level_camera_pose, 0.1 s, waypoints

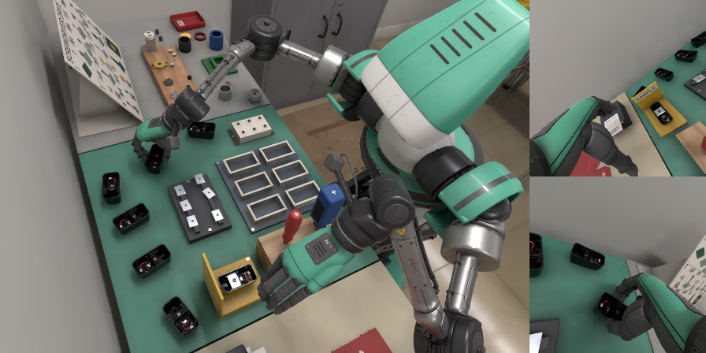R -209 763 608, -2 100 0, -99 -2 12, 37, tips 15 20 124, 24 72 126, 6 72 125, -10 40 65, -21 39 59. L 117 581 225, 0 100 -1, 89 0 45, 96, tips 15 12 123, 21 -106 124, 4 -106 125, -13 -107 122, -28 -104 102. Base. Camera 1584, 9 80 59, 99 -11 0
R448691402498600500401498512037t500500500i500500500m500500500r500500500l500500500 L529645306500600499589500545096t500500500i500500500m500500500r500500500l500500500 B500500500

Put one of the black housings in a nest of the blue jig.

R448688402499600500401499512022t502517496i499491498m499491497r500500496l501501496
